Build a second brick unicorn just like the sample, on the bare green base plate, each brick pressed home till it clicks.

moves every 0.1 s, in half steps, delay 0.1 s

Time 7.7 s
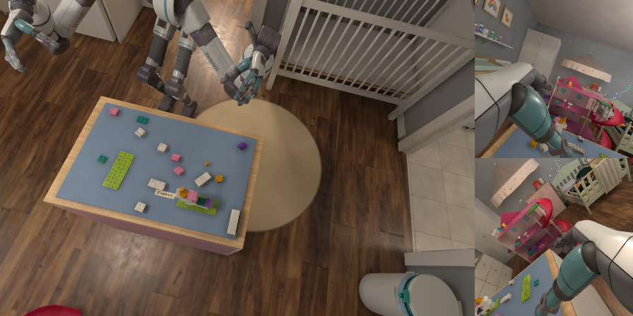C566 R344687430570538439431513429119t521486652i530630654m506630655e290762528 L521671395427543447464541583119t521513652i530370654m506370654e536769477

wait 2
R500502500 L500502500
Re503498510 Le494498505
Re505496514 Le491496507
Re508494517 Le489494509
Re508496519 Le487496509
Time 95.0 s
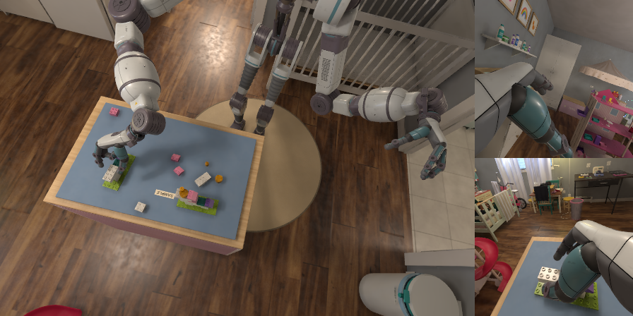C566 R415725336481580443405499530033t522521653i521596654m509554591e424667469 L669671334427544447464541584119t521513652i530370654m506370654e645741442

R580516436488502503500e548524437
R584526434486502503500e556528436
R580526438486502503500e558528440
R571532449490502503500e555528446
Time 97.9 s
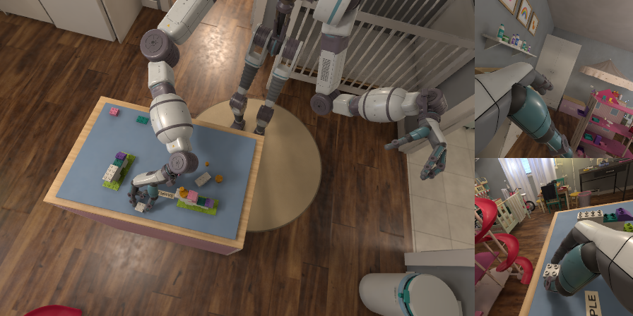C566 R440745307478572434405500532015t522533654i523582656m509554593e453680441 L669671334427544447464541584119t521513652i530370654m506370654e645741442

R500502498t500507498i500493498m500500497
Rt501512496i502489496m500499496
Ri502489497m500499496
Rt501513497i502487497m500500496
Rm500500496
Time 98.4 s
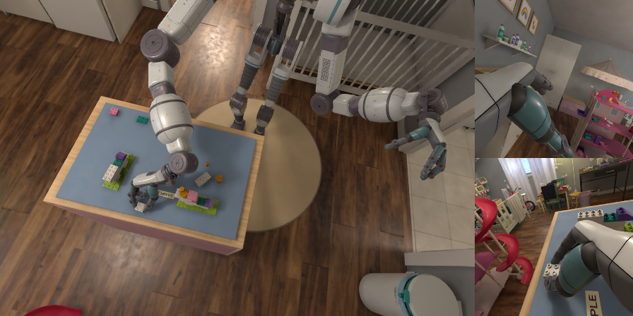C566 R440745307478572434405500532013t522534653i523581655m509554589e454680441 L669671334427544447464541584119t521513652i530370654m506370654e645741442

Rm500500496
R500498500m500500496
R500490500
R500480502m500500496
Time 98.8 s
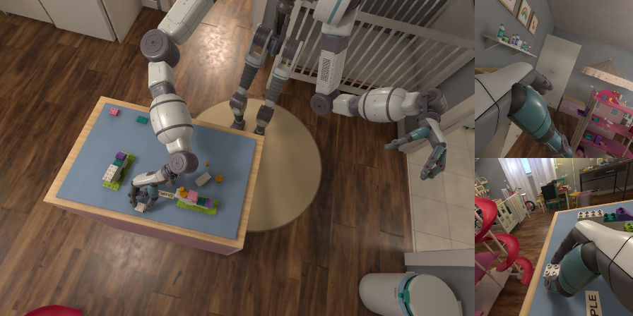C566 R440745307478572434405500532013t521534653i523581655m509554584e454680441 L669671334427544447464541584119t521513652i530370654m506370654e645741442

R493464507
R483452516
R463442532m500501498e447470535
R444442548500498498500e431468551
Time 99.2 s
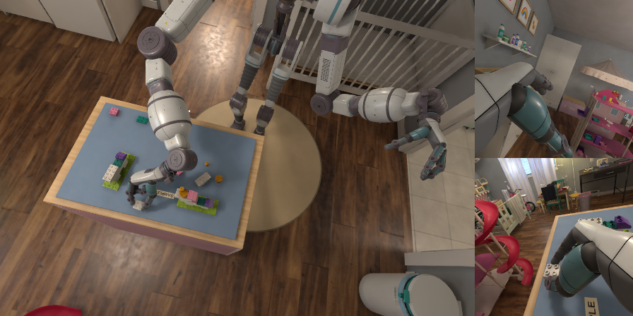C566 R438737309478572434405500532013t521534653i523581655m509554580e447676445 L670671334427544447464541584119t521513652i530370654m506370654e645741442

R429444559e426470565
R426452563e429474571
R424458564500496500500e433474573
R426468563e439478574
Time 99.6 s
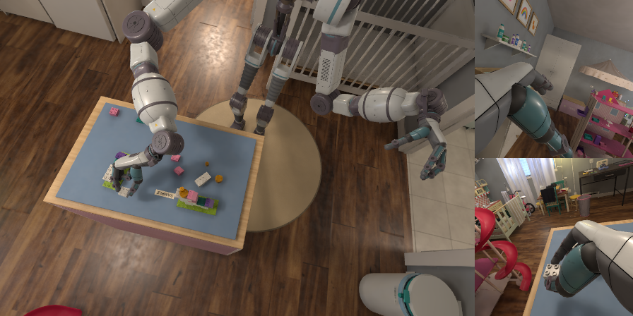C566 R424726320479571433405500531013t521534653i523581655m509555579e432671458 L669671334427544447464541584119t521513652i530370654m506370654e645741442

R433476557e450482567
R444488548500498500500e463488554
R461504532e478496538
R476512518
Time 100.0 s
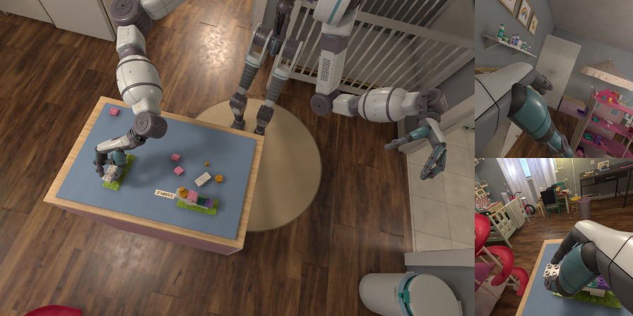C566 R413722330480571433404500529013t521534653i523581655m509555579e425668468 L669671334427544447464541584119t521513652i530370654m506370654e645741442

R491512507
hold
hold
hold
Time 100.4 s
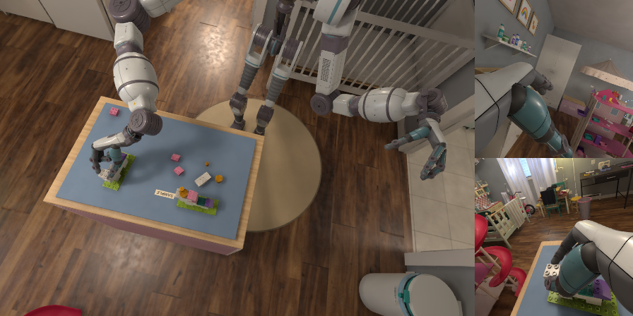C566 R409723333480571433404500529013t521534653i523581655m509555579e424668471 L669671334427544447464541584119t521513652i530370654m506370654e645741442

R500506502500502500500
R502510502500504500500
R502512500
R500508500500504500500
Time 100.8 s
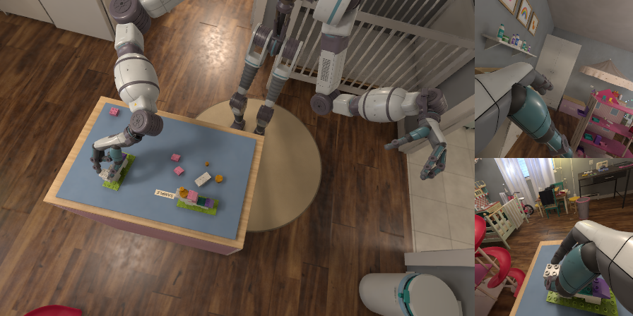C566 R409725333479571433405500530013t521534653i523581655m509555579e424669471 L669671334427544447464541584119t521513652i530370654m506370654e645741442

R500510500
R502512500
R500510500
R500508500
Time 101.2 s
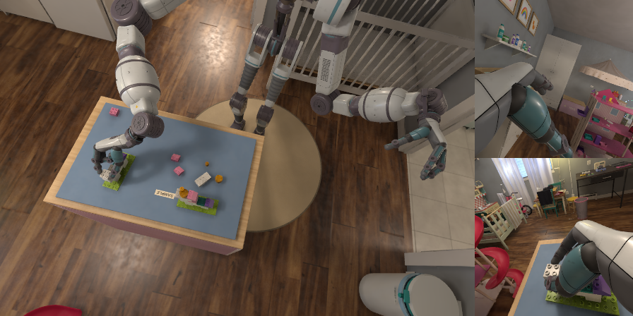C566 R409727333478572434405500532013t521534653i523581655m509555579e425671470 L669671334427544447464541584119t521513652i530370654m506370654e645741442

R500508500
R502508500
hold
R500504500
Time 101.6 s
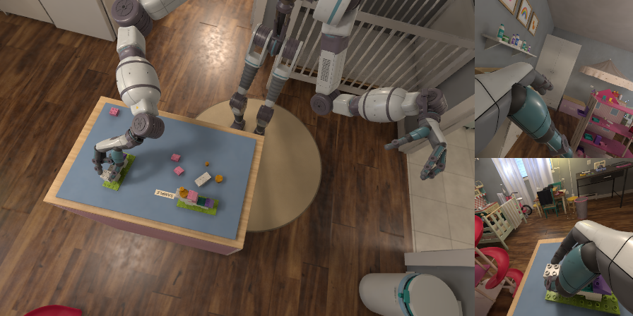C566 R409728333478571433405500532013t521534653i523581655m509555579e425671470 L669671334427544447464541584119t521513652i530370654m506370654e645741442

R500504500
hold
R500504500t502515496i502484495
R500508500t503525493i504475492m500500501
R500510500t504530490i505470489
R500514500t503531490m500501500
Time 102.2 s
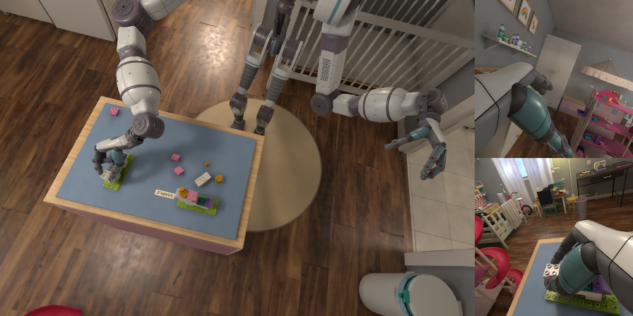C566 R409728333478571433405500532012t522535653i524580655m509555579e425671470 L669671334427544447464541584119t521513652i530370654m506370654e645741442

R500520498
R500522498
R500522498e502500496
R498524498e502500496
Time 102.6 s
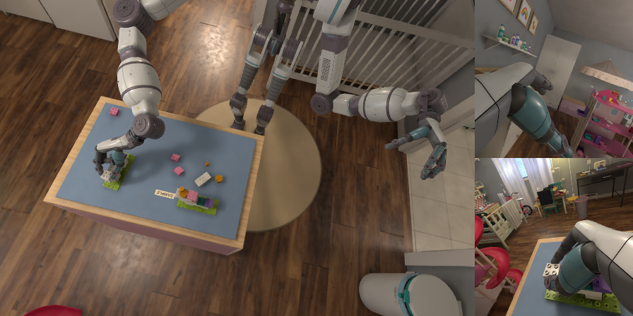C566 R409729333478571433405500532012t522535653i523580655m509556579e426672470 L670671334427544447464541584119t521513652i530370654m506370654e645741442

R498524498
hold
hold
R500512500t500515496i502484496
R500500500500500500500t499500500i500499500
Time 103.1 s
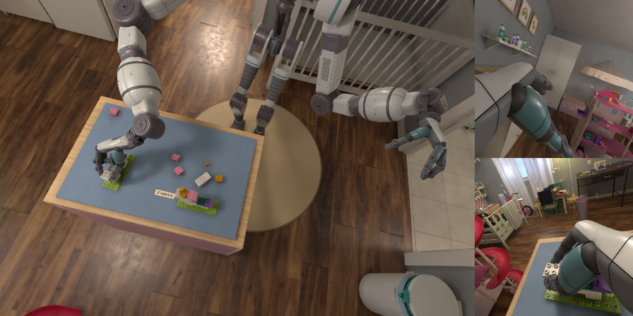C566 R409729333478571433405500531012t523535653i524580655m509556579e426671470 L670671334427544447464541584119t521513652i530370654m506370654e645741442

R500498500t500499500i500501500
hold
Rt500500499
R500496500t500499500i500500499
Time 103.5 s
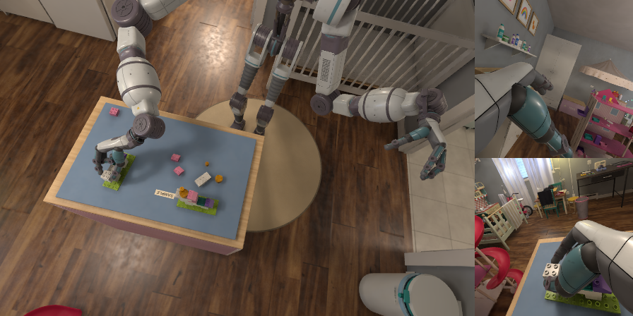C566 R409729333478571433405500531016t523533653i524583655m509556579e425671470 L669671334427544447464541584119t521513652i530370654m506370654e645741442

R500488500t500496500i499504500m500500501
R500476500t499492500i498509499m500499506
R502462502t499490500i498511500m500498509
R511456507502500500500t499491500i499509500m500498509e490478503
